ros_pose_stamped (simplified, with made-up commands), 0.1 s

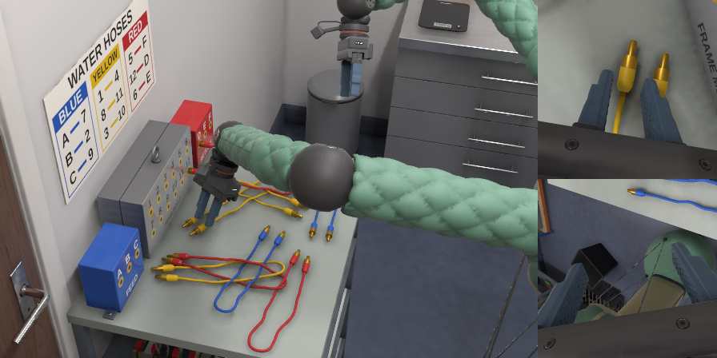R 610 -183 303, -6 56 -83, 30 -78 -55, 81. L 914 27 34, 26 37 -89, 82 -57 0, 28. Base. Camera 502 1299 1238, 15 -76 -63, -98 -20 1
right_pose: {position: {x: 0.6100, y: -0.1827, z: 0.3029}, orientation: {x: -0.943, y: -0.154, z: -0.016, w: 0.294}}
right_gripper: {position: 0.0806}
left_pose: {position: {x: 0.9142, y: 0.0274, z: 0.0342}, orientation: {x: -0.860, y: -0.453, z: -0.208, w: 0.108}}
left_gripper: {position: 0.0280}
base: {forward: 0.0000, left: 0.0000, turn_left: 0.000}

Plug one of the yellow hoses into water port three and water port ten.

right_pose: {position: {x: 0.6090, y: -0.1809, z: 0.3038}, orientation: {x: -0.943, y: -0.154, z: -0.017, w: 0.293}}
left_pose: {position: {x: 0.9187, y: 0.0356, z: 0.0203}, orientation: {x: -0.859, y: -0.454, z: -0.211, w: 0.108}}
base: {forward: 0.0000, left: -0.0001, turn_left: -0.001}
